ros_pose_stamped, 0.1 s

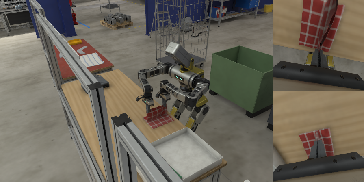R 481 31 917, 0 -1 -100, -10 -99 0, 3. L 324 54 918, 0 0 -100, -10 -99 0, 3. Base. Camera 1315 1222 1977, -45 -73 -51, -83 55 -6
right_pose: {position: {x: 0.4808, y: 0.0313, z: 0.9175}, orientation: {x: 0.999, y: -0.052, z: 0.002, w: 0.003}}
right_gripper: {position: 0.0028}
left_pose: {position: {x: 0.3237, y: 0.0536, z: 0.9176}, orientation: {x: 0.999, y: -0.051, z: 0.000, w: 0.000}}
left_gripper: {position: 0.0030}
base: {forward: 0.0000, left: 0.0000, turn_left: 0.000}

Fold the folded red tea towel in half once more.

right_pose: {position: {x: 0.4783, y: 0.0089, z: 0.9310}, orientation: {x: 0.999, y: -0.052, z: 0.001, w: 0.003}}
right_gripper: {position: 0.0030}
left_pose: {position: {x: 0.3213, y: 0.0304, z: 0.9311}, orientation: {x: 0.999, y: -0.051, z: 0.000, w: 0.001}}
left_gripper: {position: 0.0023}
